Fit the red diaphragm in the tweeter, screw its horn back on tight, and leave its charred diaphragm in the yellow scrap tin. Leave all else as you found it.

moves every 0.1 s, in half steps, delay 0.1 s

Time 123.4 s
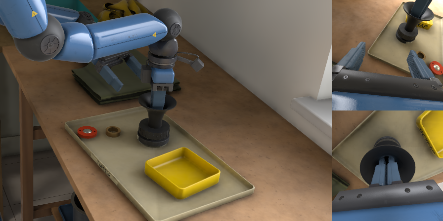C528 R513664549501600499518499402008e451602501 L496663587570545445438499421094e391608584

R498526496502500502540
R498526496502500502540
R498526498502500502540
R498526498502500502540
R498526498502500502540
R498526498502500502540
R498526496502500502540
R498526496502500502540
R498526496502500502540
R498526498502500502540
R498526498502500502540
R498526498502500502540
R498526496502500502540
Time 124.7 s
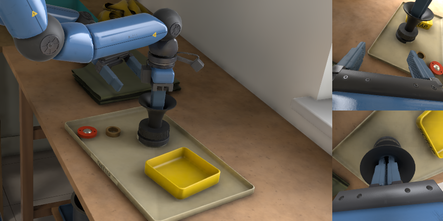C528 R513664549501600499518499402008e450602501 L496663587570545445438499421094e391608584

R498526496502500502540
R498526498502500502540
R498526498502500502540
R498526496502500502540
R498526496502500502540
R498526498502500502540
R498526498502500502540
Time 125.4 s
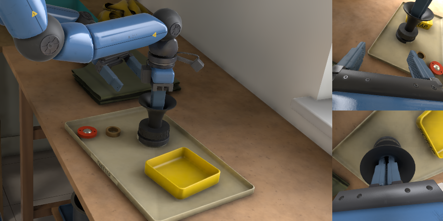C528 R513664549501600499518499402008e450602501 L496663587570545445438499421094e390608584

R498526496502500502540
R498526496502500502540
R498526496502500502540
R498526498502500502540
R498526498502500502540
R498526496502500502540
R498526496502500502540
R498526496502500502540
R498526496502500502540
R498526496502500502540
R498526498502500502540
R498526498502500502540
R498526496502500502540
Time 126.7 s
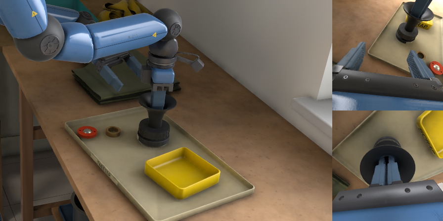C528 R513664549501600499518499402008e450602501 L496663587570545445438499421094e390608584

R498526496502500502540
R498526496502500502540
R498526496502500502540
R498526496502500502540
R498526496502500502540
R498526496502500502540
R498526496502500502540
R498526496502500502540
R498526496502500502540
R498526496502500502540
R498526496502500502540
R498526496502500502540
R498526496502500502540
R498526496502500502540
R498526496502500502540
R498526496502500502540
R498526496502500502540
R498526496502500502540
R498526496502500502540
R498526496502500502540
R498526496502500502540
R498526496502500502540
R498526496502500502540
R498526496502500502540
R498526496502500502540
R498526496502500502540
R498526496502500502540
R498526496502500502540
R498526496502500502540
R498526496502500502540
R498526496502500502540
R498526496502500502540
R498526496502500502540
R498526496502500502540
R498526496502500502540
R498526496502500502540
R498526496502500502540
R498526496502500502540
R498526496502500502540
R498526496502500502540
R498526496502500502540
R498526496502500502540
R498526496502500502540
R498526496502500502540
R498526496502500502540
R498526496502500502540
R498526496502500502540
R498526496502500502540
R498526496502500502505
R498524496 L504504494
R498522498 L506506482
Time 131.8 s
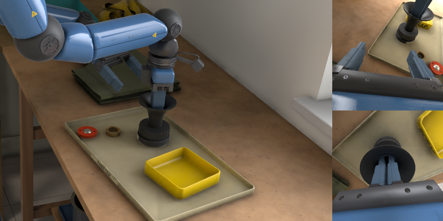C528 R513664549501600500518500402008e450602501 L496663587570545445438499421094e390608584

R498516498 L507512464
R498510498 L507516444
R498506498 L508520428
R498502498502502502492 L512522418502500500500
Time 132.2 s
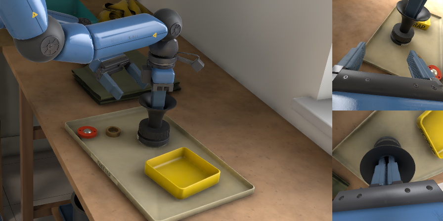C528 R513664549501600500518500402008e450602500 L497665577570545445438499421094e389608581

L516526418
L522528425
R498502498500500500500 L532528439
L539528451
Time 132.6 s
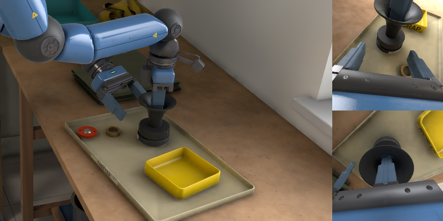C528 R513664549500600500517500401000e450602500 L502671560570546445438500421094e390608578

R498498500500504500500 L541528461
R498494500500512500500 L539526467
R500490498500522500500 L533522473
R500490498500532500500 L525516479
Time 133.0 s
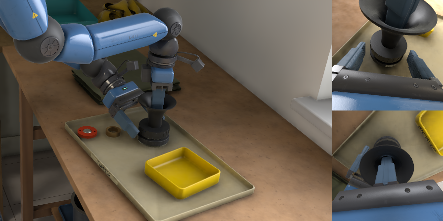C528 R513663549500600500511500401000e450602500 L511677551570545445438500421094e403605578

R500492500500550500500 L518510488
R500496502500570500500 L510506494500500500477
R500498500500588500500 L504504496
R498500500500600500500
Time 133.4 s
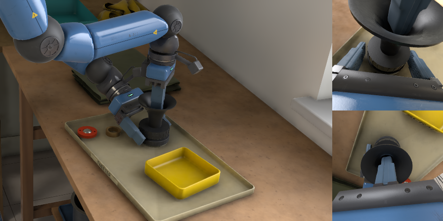C528 R513662549500600500467500406000e450602500 L514680549570545445438500421094e412601577

R498500500500608500500
R500500500500608500500
R500500500502602500500
R500502500502594500500
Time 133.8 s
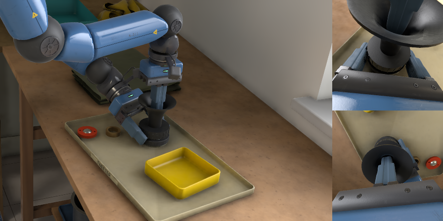C528 R513662549500600500409500459000e450602500 L514680549570546445438500421081e412601577

R498504498500576500500
R500506500500554500500
R500510500500536500500
R500510500500524500500
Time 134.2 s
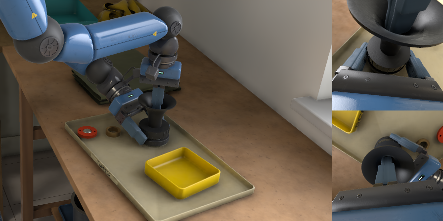C528 R513663549501600500400501510000e450602500 L514680549570546445438500421081e412601577

R498508498500514502500
hold
R500502498500500500500
hold
R500502498500500500513
R500502498500496500500
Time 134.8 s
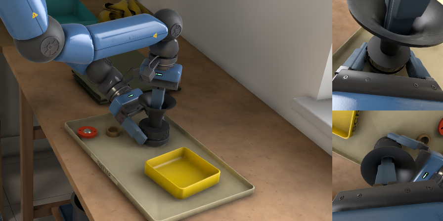C528 R513664549500600501402500519000e450602500 L514680549570546445438500421081e412601577

R500502498500492500500
R500502498500482500500
R500502498500468500500
R500502498498448500500
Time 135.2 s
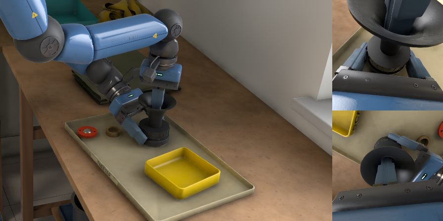C528 R513664549500600501401500514000e450602500 L514680549570546445438500421081e412601577

R500502498498430500500
R500502498500414500500
R500502498500406500500
R500502498498402500500
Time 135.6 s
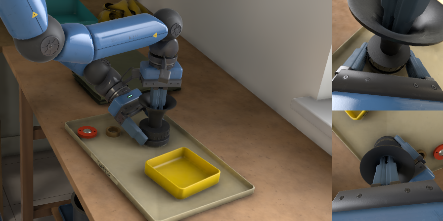C528 R513664550500600501406500467004e450602500 L514680548572545448441500419081e411602576

R500502496498398500500
R500500496500396500500
R500500496498396500500
R498498498498398500500
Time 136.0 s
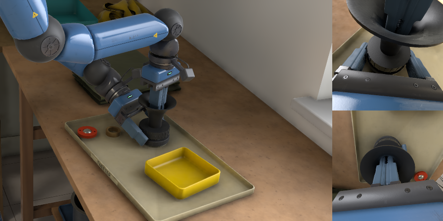C528 R513664549500600501447500415004e450602500 L514680548572545447441500419081e411602576

R498498498500398500500 L500498500
R500498496500408498500
R500498496498422498500
R500498496498444500500
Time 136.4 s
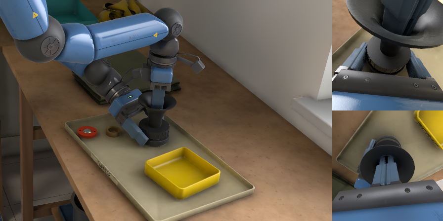C528 R513663550500600501510501400005e450602500 L515680548572546448442500419083e411602576

R500498498498470500500
hold
hold
hold
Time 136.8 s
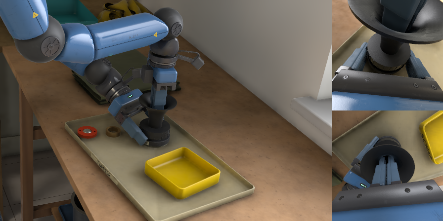C528 R513663549500600500531500405006e450602500 L514680549571546447440500420081e411602577

hold
hold
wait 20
R500500500500500500500
hold
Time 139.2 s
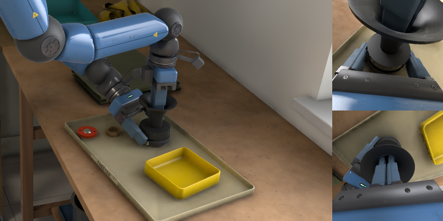C528 R513663549500600500532500405007e450602500 L514680549571546446440500420081e412602577

hold
hold
R498498498500492500512
R496496498500488500500
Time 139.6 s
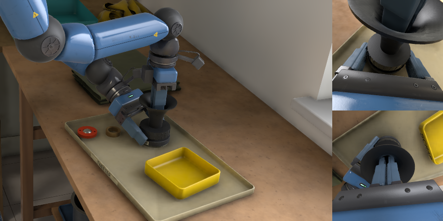C528 R513663549500600500531500405007e450602500 L515680549570546446439500421081e412601577

R496494498500490500500
R496492498500490500500
R496490498
R496490500
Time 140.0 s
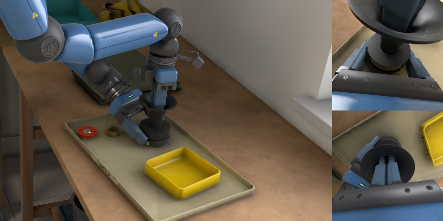C528 R513663549501600500535500406008e450602500 L515680548571546446440500420081e411602577

hold
hold
R500498500
hold
